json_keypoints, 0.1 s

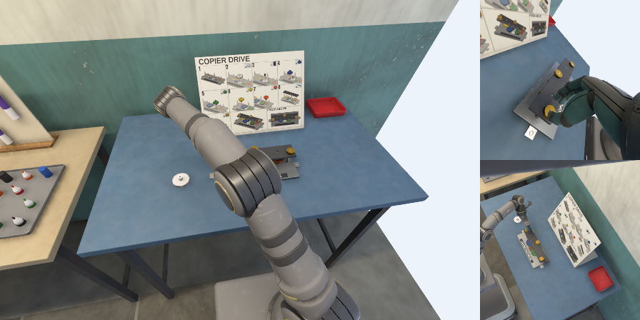R 510 135 102, 0 0 -100, -5 -100 0, 24, tips 13 23 103, 19 59 105, 5 60 104. Base. Head -9 47. Camera 19 147 574, 68 -11 -73, -16 -99 0
{"arm": {"points": [509.7, 133.9, 221.6, 511.2, 156.6, 101.8, 509.2, 112.4, 101.5], "thumb": [13.1, 22.6, 103.5], "index": [19.5, 59.2, 104.9], "middle": [5.2, 59.7, 104.3]}, "base": [0.0, 0.0, 0.000], "head": [-0.161, 0.814]}

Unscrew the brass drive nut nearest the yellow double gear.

{"arm": {"points": [510.6, 133.9, 215.0, 517.0, 161.0, 95.1, 503.9, 107.7, 94.9], "thumb": [12.8, 15.8, 104.5], "index": [19.8, 63.3, 105.5], "middle": [5.2, 63.7, 105.2]}, "base": [-0.1, 0.1, 0.000]}
